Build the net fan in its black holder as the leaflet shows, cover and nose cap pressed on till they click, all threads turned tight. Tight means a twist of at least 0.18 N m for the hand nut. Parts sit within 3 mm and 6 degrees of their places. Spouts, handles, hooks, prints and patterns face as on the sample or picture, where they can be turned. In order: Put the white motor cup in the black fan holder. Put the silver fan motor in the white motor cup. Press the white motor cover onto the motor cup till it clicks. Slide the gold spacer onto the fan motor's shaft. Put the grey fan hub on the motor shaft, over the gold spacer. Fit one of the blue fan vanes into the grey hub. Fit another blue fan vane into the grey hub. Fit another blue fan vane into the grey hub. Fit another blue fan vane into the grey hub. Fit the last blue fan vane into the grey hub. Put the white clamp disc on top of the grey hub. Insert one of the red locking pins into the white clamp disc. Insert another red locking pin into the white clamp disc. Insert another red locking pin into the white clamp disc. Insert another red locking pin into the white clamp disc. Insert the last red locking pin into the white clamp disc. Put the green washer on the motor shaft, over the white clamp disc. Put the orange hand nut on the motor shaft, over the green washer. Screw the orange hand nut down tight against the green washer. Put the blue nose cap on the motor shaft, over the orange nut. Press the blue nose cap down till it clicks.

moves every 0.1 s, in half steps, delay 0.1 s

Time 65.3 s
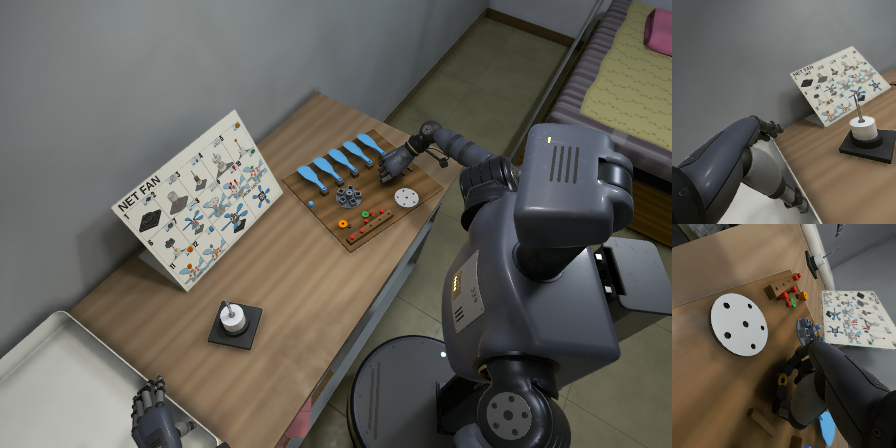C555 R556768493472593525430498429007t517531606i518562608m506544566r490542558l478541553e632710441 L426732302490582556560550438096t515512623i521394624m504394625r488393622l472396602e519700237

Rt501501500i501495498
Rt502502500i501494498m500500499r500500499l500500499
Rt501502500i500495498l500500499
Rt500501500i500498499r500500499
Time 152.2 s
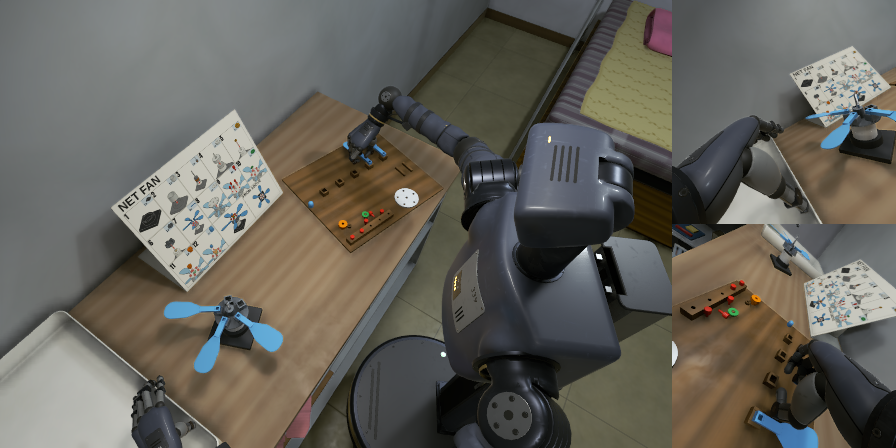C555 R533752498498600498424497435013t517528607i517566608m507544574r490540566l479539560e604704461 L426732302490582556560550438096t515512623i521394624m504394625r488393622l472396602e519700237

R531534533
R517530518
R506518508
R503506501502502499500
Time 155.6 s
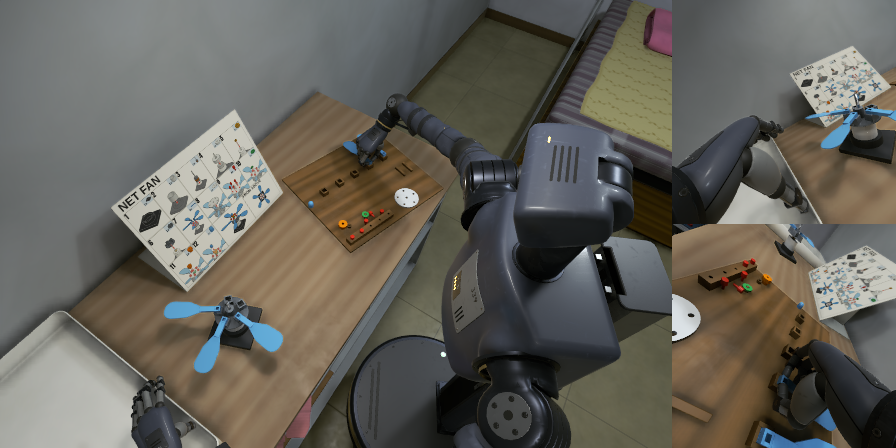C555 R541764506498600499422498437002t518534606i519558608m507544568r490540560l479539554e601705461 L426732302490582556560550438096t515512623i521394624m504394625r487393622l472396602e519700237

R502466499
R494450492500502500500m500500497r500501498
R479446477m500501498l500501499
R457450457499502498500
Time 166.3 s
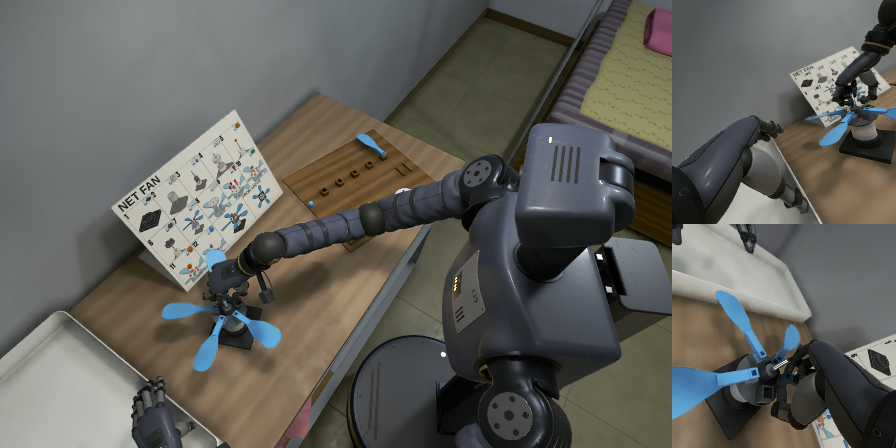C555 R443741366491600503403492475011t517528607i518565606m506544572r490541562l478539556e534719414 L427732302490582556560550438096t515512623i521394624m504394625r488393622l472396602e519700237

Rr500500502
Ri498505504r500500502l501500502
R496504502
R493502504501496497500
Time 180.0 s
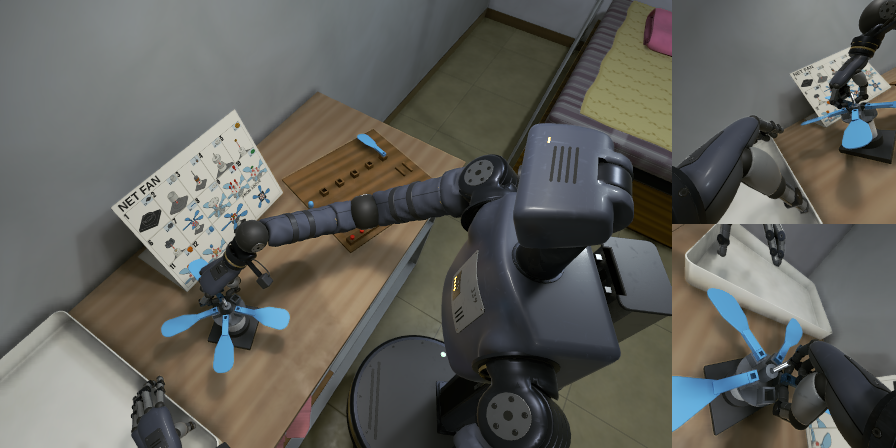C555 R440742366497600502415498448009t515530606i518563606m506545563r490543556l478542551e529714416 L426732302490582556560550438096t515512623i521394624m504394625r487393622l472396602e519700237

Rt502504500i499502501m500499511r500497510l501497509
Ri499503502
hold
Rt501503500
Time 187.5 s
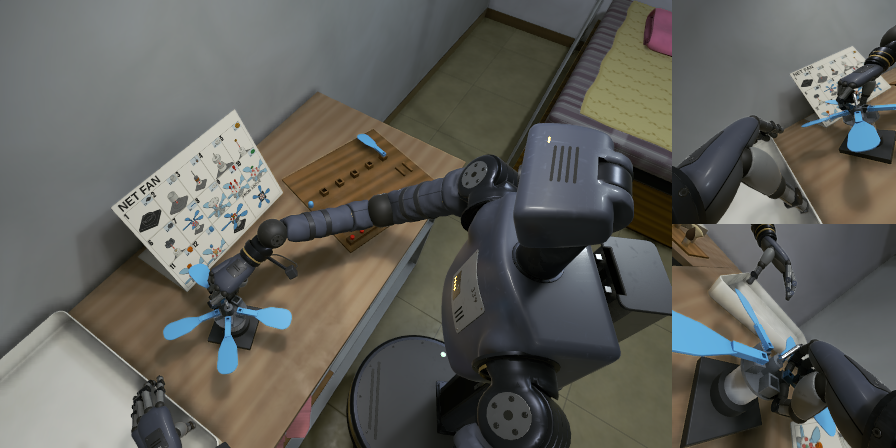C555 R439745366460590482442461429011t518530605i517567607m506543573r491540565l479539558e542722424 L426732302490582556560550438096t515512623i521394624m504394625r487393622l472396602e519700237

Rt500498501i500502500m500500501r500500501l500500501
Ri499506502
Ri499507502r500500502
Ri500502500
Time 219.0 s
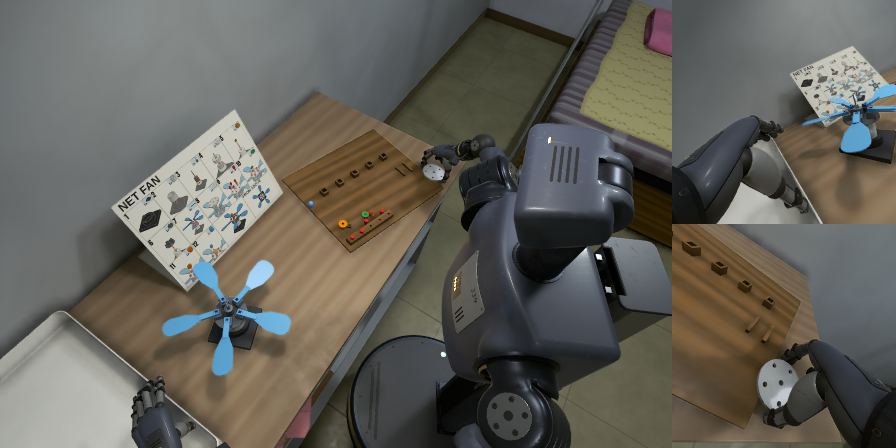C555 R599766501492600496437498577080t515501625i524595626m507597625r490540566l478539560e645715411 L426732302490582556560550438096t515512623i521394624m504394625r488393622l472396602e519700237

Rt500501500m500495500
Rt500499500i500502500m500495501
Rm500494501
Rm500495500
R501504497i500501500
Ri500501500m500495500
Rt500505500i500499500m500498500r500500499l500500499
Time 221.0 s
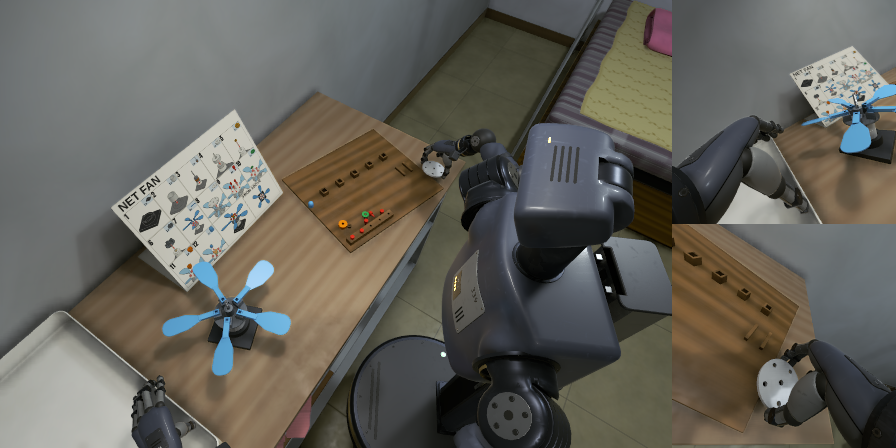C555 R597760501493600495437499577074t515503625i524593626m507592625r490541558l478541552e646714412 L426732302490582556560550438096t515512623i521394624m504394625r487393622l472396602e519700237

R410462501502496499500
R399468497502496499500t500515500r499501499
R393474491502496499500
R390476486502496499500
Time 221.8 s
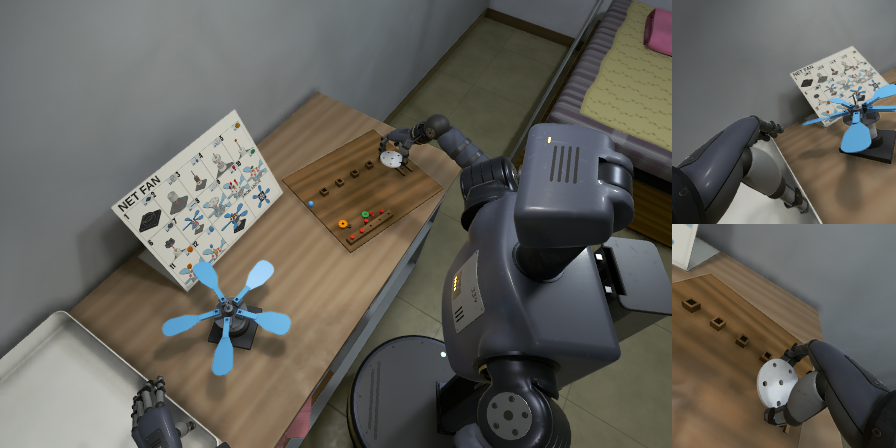C555 R556747497495600496432499574074t515503625i524593626m507592625r490542556l478542551e633717430 L426732302490582556560550438096t515512623i521394624m504394625r487393622l472396602e519700237

R397484460502494499500
R399486456502494499500
R399486452502496499500
R402486448500496500500
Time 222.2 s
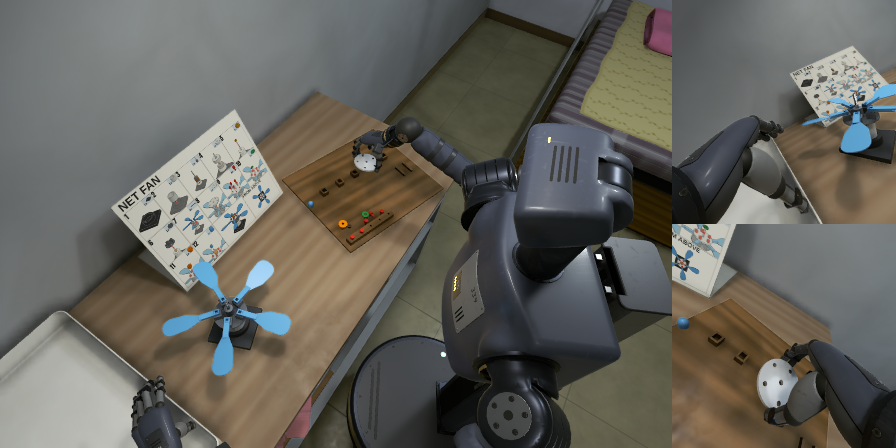C555 R534744489496600497430499571074t515503625i524593626m507592625r490542556l478542551e621720438 L426732302490582556560550438096t515512623i521394624m504394625r487393622l472396602e519700237

R405484442500494500500
R410484437502494499500
R411486432502496499500
R415486430502496499500
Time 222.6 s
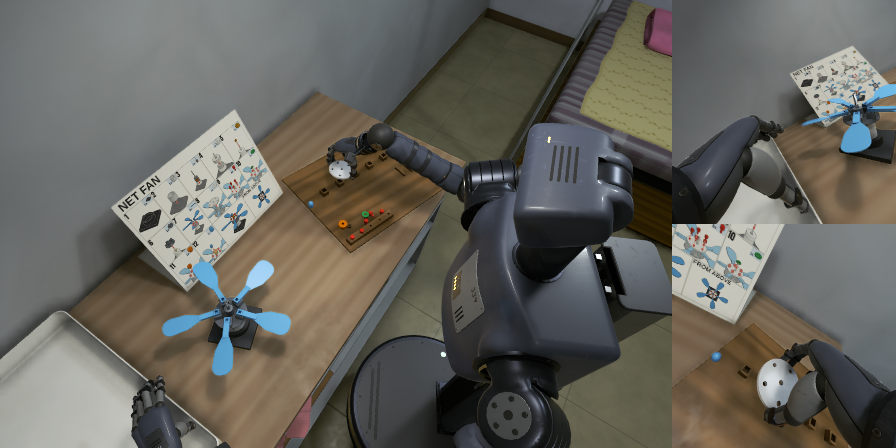C555 R516741478497600498428499569074t515503625i524593626m507592625r490542556l478542551e606722444 L426732302490582556560550437096t515512623i521394624m504394625r487393622l472396602e519700237

R417486426500494500500
R422486422500494500500
R424486418500496500500
R427486414502496499500
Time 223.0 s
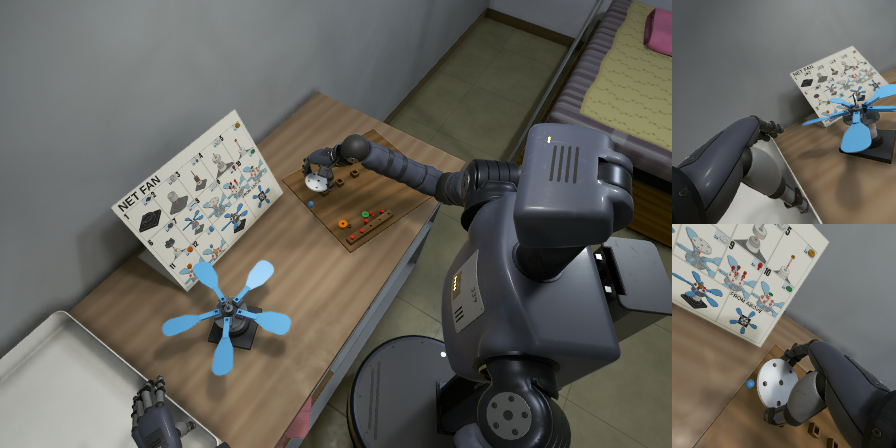C555 R498738463498600499425499567074t515503625i524593626m507592625r490542556l478542551e589724445 L426732302490582556560550437096t515512623i521394624m504394625r488393622l472396602e519700237

R432486412502494499500
R436486410500494500500
R439484408500494500500
R443484406
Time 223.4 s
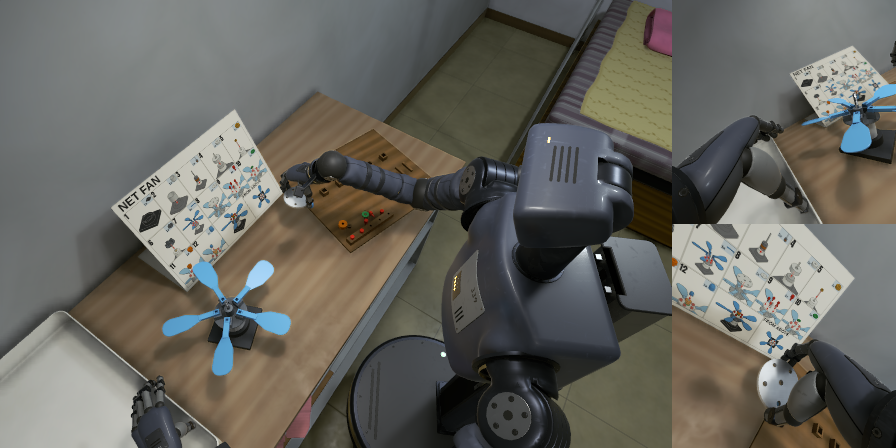C555 R481735442499600500423499564074t515503625i524593626m507592625r490542556l478542551e571726440 L426732302490582556560550437096t515512623i521394624m504394625r487393622l472396602e519700237

R445484405502496499500
R448482403502494499500
R452482401500494500500
R455482399500494500500
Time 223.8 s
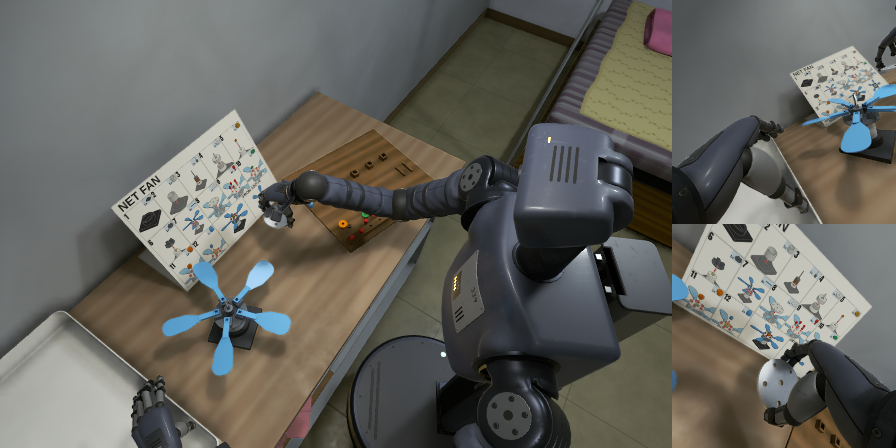C555 R469732422500600501421499561074t515503625i524593626m507592625r490542556l478542551e554726430 L426732302490582556560550437096t515512623i521394624m504394625r488393622l472396602e519700237

R457480398502496499500
R459478397502496499500e435478442
R460478396501494497500e435464462
R461476398e432454475
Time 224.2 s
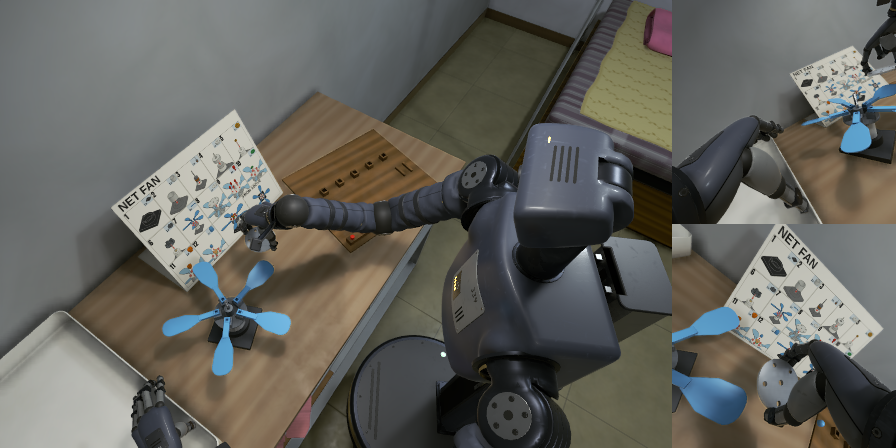C555 R460728400500600502419499558074t515503625i524593626m507592625r490542556l478542551e540723417 L426732302490582556560550437096t515512623i521394624m504394625r487393622l472396602e519700237

R462476400500496500500e438456461
R464476399500496500500e446464438
R466476398500496500500e454466427
R466482403500496500500
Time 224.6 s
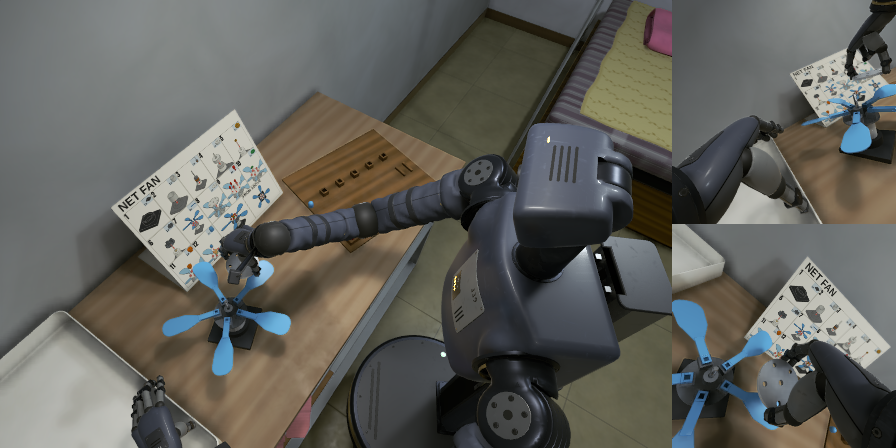C555 R453723381501600503417499556074t515503625i524593626m507592625r490542556l478542551e527714408 L426732302490582556560550437096t515512623i521394624m504394625r487393622l472396602e519700237

R468496415e470468439
R476512434500498500500e476470463
R486524462e486480494
R494530485e492490511
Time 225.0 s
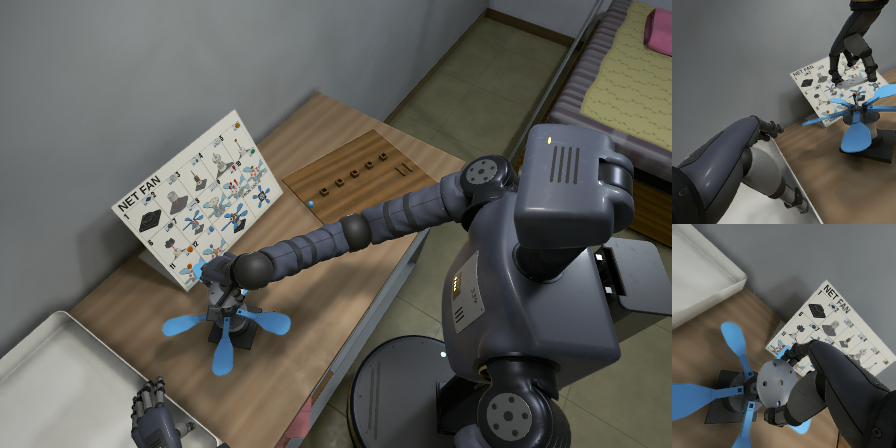C555 R445722360502600504416499554074t515503625i524593626m507592625r490542556l478542551e520707395 L426732302490582556560550438096t515512623i521394624m504394625r487393622l472396602e519700237

R499520498e498498513
R501506502
hold
hold
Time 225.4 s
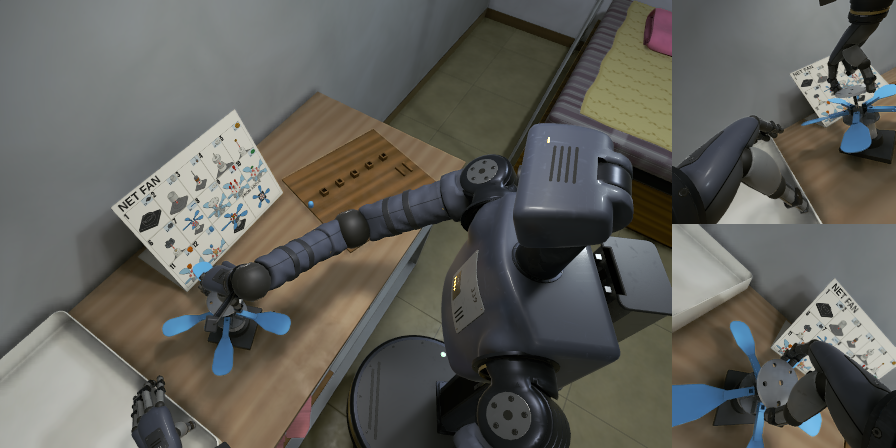C555 R445726358501600503416499554074t515503625i524593626m507592625r490542556l478542551e519706397 L426732302490582556560550438096t515512623i521394624m504394625r487393622l472396602e519700237

hold
R503502501502498499500
R503506501504494500500
R503508501
R502508499502498499500
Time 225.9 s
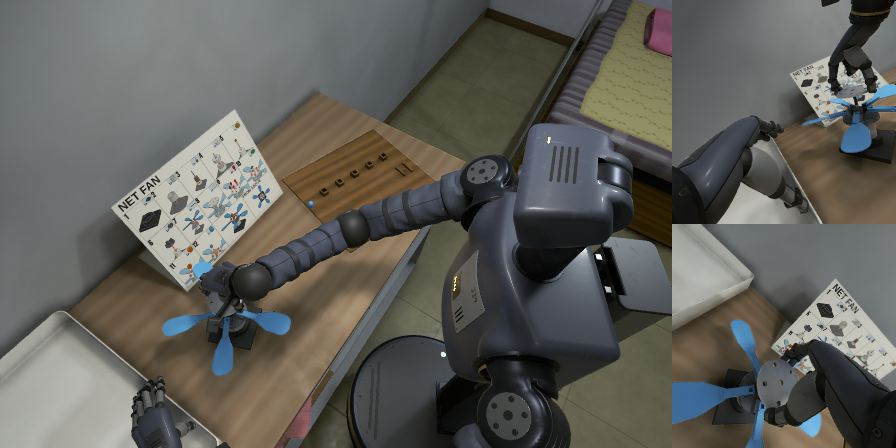C555 R445726359502600505415499552074t515503625i524593626m507592625r490542556l478542551e519706397 L426732302490582556560550438096t515512623i521394624m504394625r487393622l472396602e519700237

R502506499
R500506500
R500508500
R500508500
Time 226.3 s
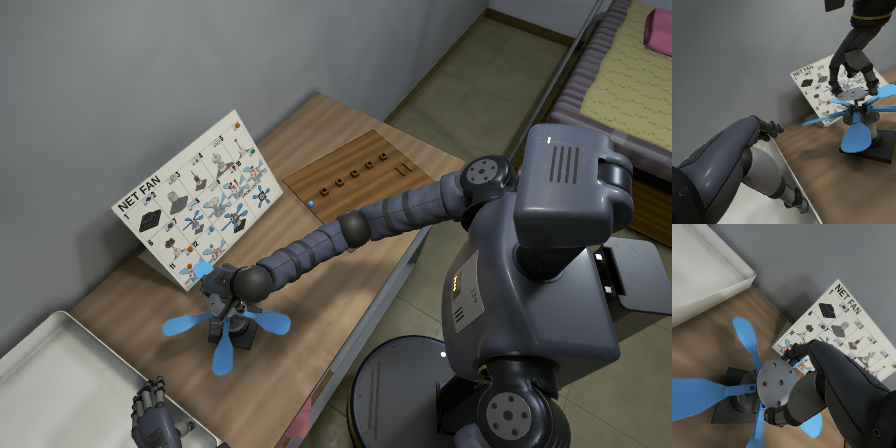C555 R445728359502600506414499551074t515503625i524593626m507592625r490542556l478542551e520707397 L426732302490582556560550438096t515512623i521394624m504394625r487393622l472396602e519700237

hold
hold
hold
R502510499
R503520501
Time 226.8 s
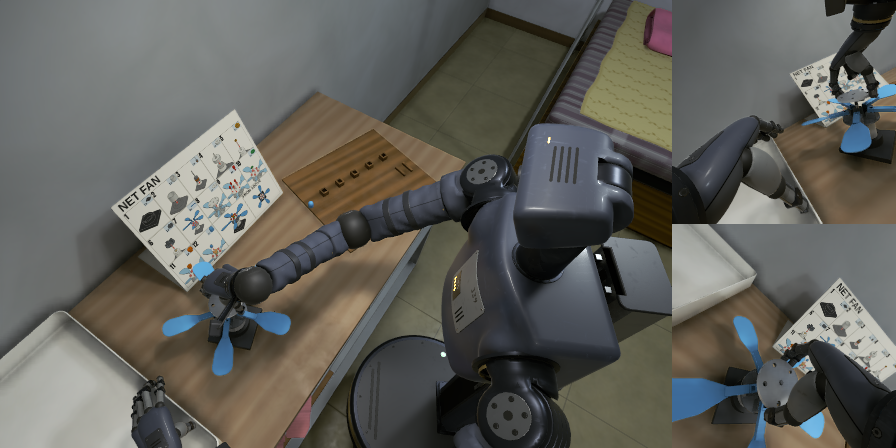C555 R445729358502600506414499551074t515503625i524593626m507592625r490542556l478542551e520707397 L426732302490582556560550438096t515512623i521394624m504394625r487393622l472396602e519700237

R501528502
R498528501
R500524500
R502516499
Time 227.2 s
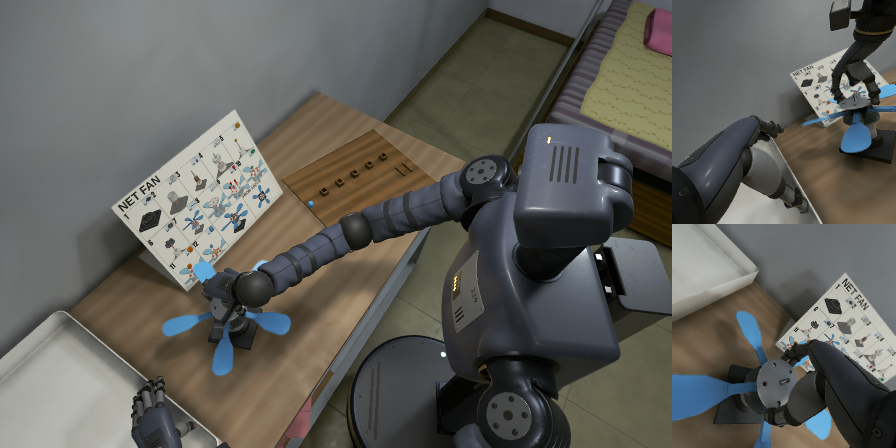C555 R445734359502600506414499551074t515503625i524593626m507592625r490542556l478542551e521709397 L426732302490582556560550438096t515512623i521394624m504394625r487393622l472396602e519700237

hold
R500502500
Rt499515500r500501499
hold
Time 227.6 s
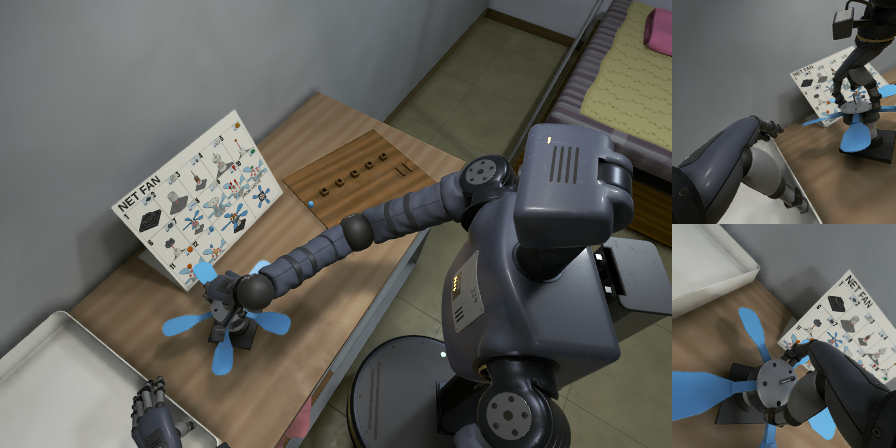C555 R445737358502600506414499551074t515503625i524593626m507592625r490542556l478542551e522710397 L426732302490582556560550438096t515512623i521394624m504394625r487393622l472396602e519700237

hold
hold
Rt500511500i500496500m500493499
Rt500504500i500499500m500498500
Rt500499500i500501500m500501500
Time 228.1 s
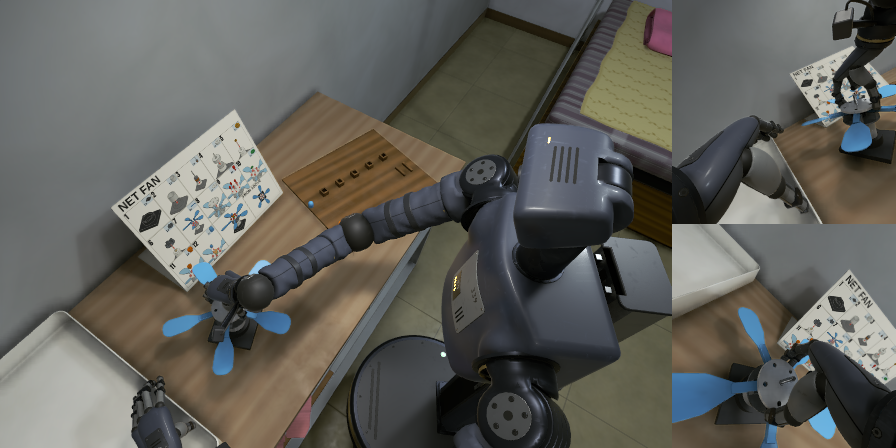C555 R445737358502600506414499551074t514503625i524593626m507592625r490543556l478542551e522710397 L426732302490582556560550438096t515512623i521394624m504394625r487393622l472396602e519700237

Rt500498500i500502500m500502500
Rt500497500i500503500m500503500
Rt500496500i500504500m500504500
Rt501492500i500506500m500508500r500498504l501498503
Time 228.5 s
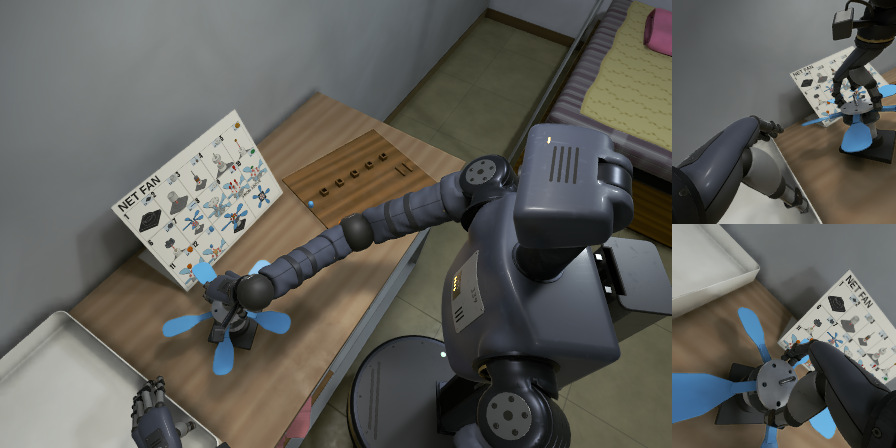C555 R445737358502600506414499551080t514500624i524595626m507595625r490543556l478542551e522710397 L426732302490582556560550438096t515512623i521394624m504394625r487393622l472396602e519700237

Rm500506500r500499503l500499503
Rr500498506l500499504
Rr500499504
hold
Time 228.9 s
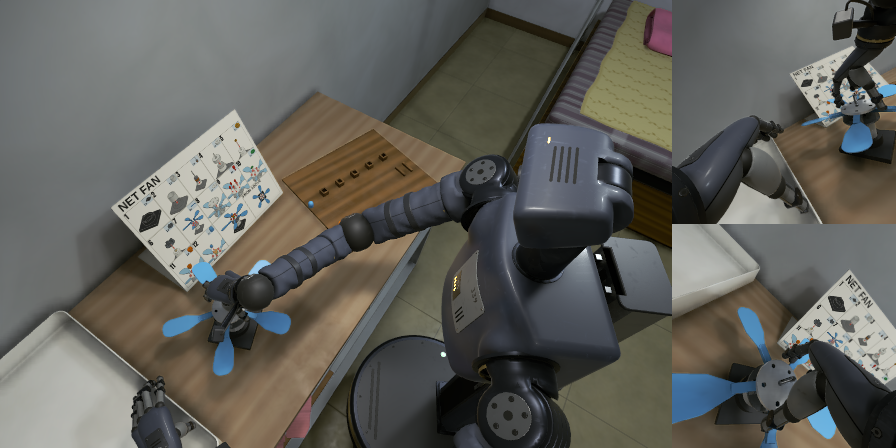C555 R445737358502600506414499551094t515493624i524601626m507602625r490541559l478541554e522710397 L426732302490582556560550438096t515512623i521394624m504394625r487393622l472396602e519700237

Rr500500502l500500502
Rr500500502
R500498500r500500502
R500494500r500500502l501500501
R500482500r500500502
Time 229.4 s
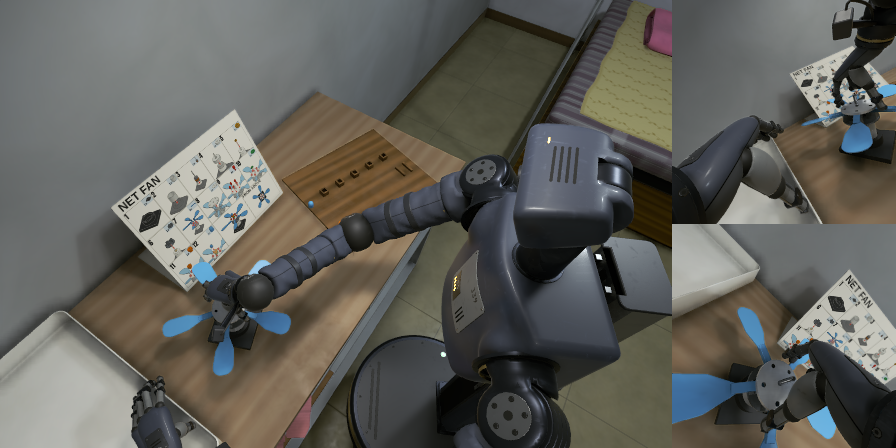C555 R445737358502600506414499551094t515492624i524601626m507602625r490540564l478540557e522710397 L426732302490582556560550438096t515512623i521394624m504394625r487393622l472396602e519700237

R500470500
R500458500l500499501
R503452501
R501450502
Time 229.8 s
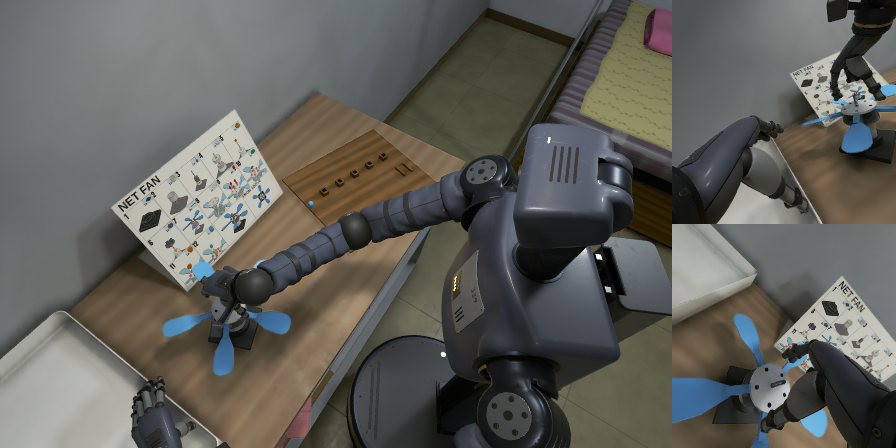C555 R445729358502600506414499551094t515492624i524601626m507602625r490540566l478540558e521708397 L426732302490582556560550438096t515512623i521394624m504394625r487393622l472396602e519700237

R500456500l501500501
R500474500i500501500
R500490500
hold
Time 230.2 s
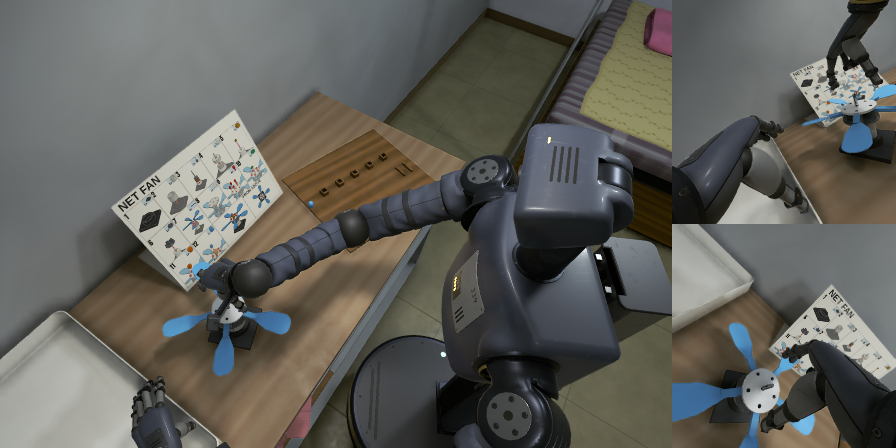C555 R445722358502600506414499551095t515492624i524601626m507602625r490540566l479540559e518705397 L426732302490582556560550438096t515512623i521394624m504394625r488393622l472396602e519700237

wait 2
Rt500499500i498500500m499493500
Rt500498499i495502499m498475494
Rt500497499i493503499m498452475
Rt500497499i493503498m500453455
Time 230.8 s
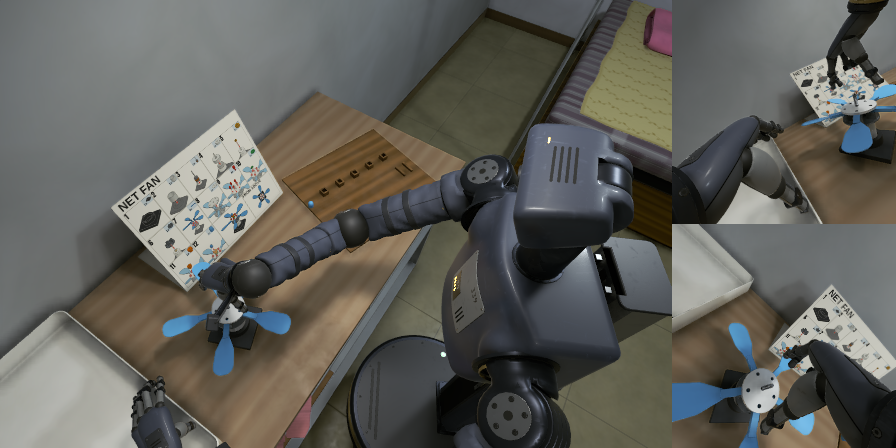C555 R445722358502600506414499551088t515490624i521603625m505582621r490540566l479540559e518705397 L426732302490582556560550438096t515512623i521394624m504394625r488393622l472396602e519700237

hold
hold
Rm500498493
Rm501499494
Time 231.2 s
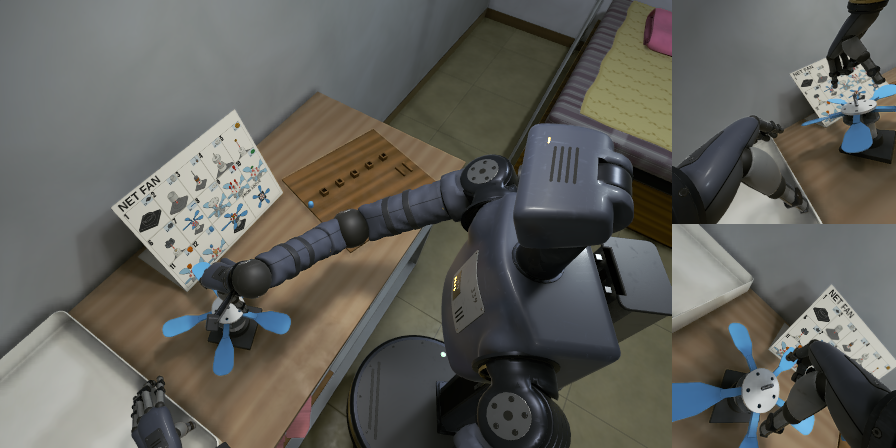C555 R445722358502600506414499551070t515488623i515601625m506544580r490540566l479540559e518705397 L426732302490582556560550438096t515512623i521394624m504394625r487393622l472396602e519700237

hold
Rm500500498
Re504506491
Re514520472
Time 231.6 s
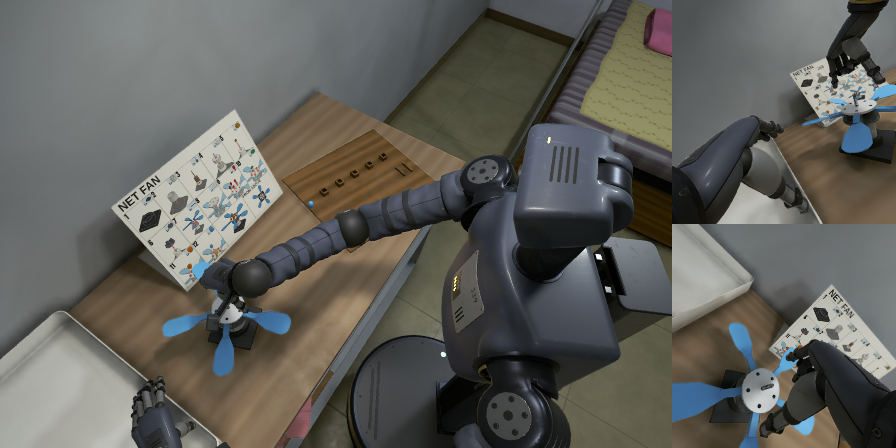C555 R445722359502600506414499551070t515488623i515601625m506543574r490540566l479540559e518705397 L426732302490582556560550438096t515512623i521394624m504394625r488393622l472396602e519700237

Re521530455
Re524530447
Re524526444
Re524520447
